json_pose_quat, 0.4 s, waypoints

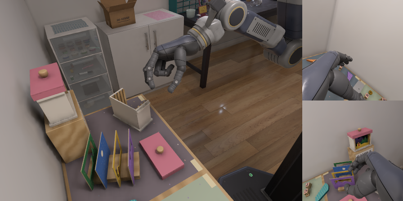R 477 -160 247, 50 50 -71, 78 -62 11, 32, tips 15 22 124, 24 67 126, 6 70 126, -10 40 66, -22 39 59. L 429 323 271, 80 -33 -50, -44 -89 -13, 96, tips 15 12 123, 21 -106 124, 4 -106 125, -13 -107 122, -28 -104 102. Base. Camera 611 196 511, -22 -74 -63, -94 34 -8
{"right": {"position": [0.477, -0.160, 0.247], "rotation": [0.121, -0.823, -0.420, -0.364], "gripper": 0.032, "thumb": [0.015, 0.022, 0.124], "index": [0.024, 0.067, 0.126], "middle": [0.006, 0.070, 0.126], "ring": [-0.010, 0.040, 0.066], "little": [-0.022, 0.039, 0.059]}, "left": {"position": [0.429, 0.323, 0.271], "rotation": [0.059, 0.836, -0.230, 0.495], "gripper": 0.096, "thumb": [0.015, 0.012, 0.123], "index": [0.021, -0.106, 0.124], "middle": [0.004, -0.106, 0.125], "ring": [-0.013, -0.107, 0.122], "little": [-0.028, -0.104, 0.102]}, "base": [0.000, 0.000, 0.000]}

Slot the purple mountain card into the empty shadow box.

{"right": {"position": [0.512, -0.150, 0.215], "rotation": [0.088, -0.817, -0.484, -0.301], "gripper": 0.022, "thumb": [0.015, 0.029, 0.124], "index": [0.024, 0.063, 0.125], "middle": [0.006, 0.065, 0.125], "ring": [-0.010, 0.040, 0.065]}, "left": {"position": [0.430, 0.323, 0.271]}}
